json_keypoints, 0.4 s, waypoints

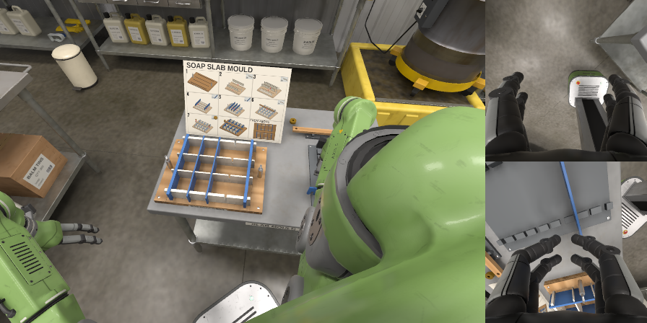R 293 -497 118, 1 1 -100, -55 84 1, 15, tips 18 -15 147, 18 16 147, -18 15 146, -18 -16 147. L 477 268 128, 0 0 -100, 0 -100 0, 126, tips 18 74 147, 18 -74 147, -18 -74 147, -18 74 147. Base. Head -33 55. Camera 93 -40 769, 48 -31 -82, -55 -84 0
{"right": {"points": [292.7, -498.3, 237.8, 303.0, -511.4, 117.7, 283.8, -482.1, 118.0], "thumb": [18.4, -15.2, 146.8], "index": [18.4, 15.9, 147.0], "middle": [-18.4, 15.1, 146.2], "ring": [-18.4, -15.7, 146.6]}, "left": {"points": [477.4, 267.6, 248.1, 477.1, 194.5, 128.1, 477.1, 340.6, 128.1], "thumb": [18.4, 74.0, 146.6], "index": [18.4, -74.1, 146.5], "middle": [-18.4, -74.1, 146.5], "ring": [-18.4, 74.1, 146.5]}, "base": [0.0, 0.0, 0.000], "head": [-0.579, 0.964]}

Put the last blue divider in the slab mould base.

{"right": {"points": [207.5, -550.2, 224.4, 220.9, -561.0, 104.4, 194.2, -538.4, 104.5], "thumb": [18.3, -15.5, 146.0], "index": [18.4, 15.8, 147.1], "middle": [-18.4, 15.7, 146.1], "ring": [-18.4, -16.0, 146.6]}, "left": {"points": [477.1, 267.9, 248.0, 477.0, 194.9, 128.0, 477.0, 341.0, 128.1]}}
